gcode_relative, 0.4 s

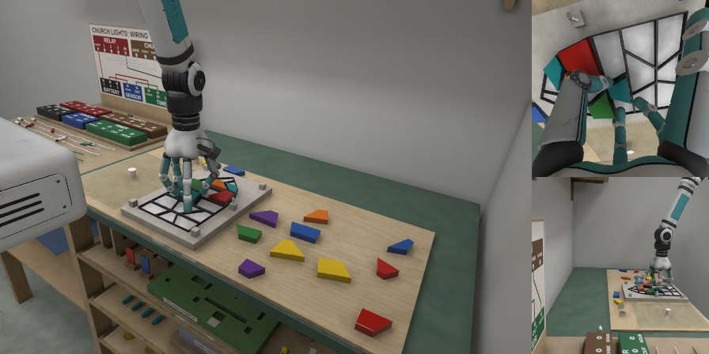R 495 101 63, -1 -1 -100, -44 90 -1, 46, tips 0 -31 146, 110 -36 132, 18 25 146, -18 25 147, -111 -36 131. Base. Camera 20 -423 438, 75 49 -44, 57 -82 5

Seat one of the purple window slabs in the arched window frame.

G91 G1 X0.5 Y-0.1 Z4.3 A0.0 B0.0 C0.0 S55.3
M100 (thumb) 0.0 -5.8 0.0
M100 (index) 0.9 -0.1 -1.4
M100 (middle) 3.9 4.9 0.0
M100 (ring) -2.9 3.9 0.0
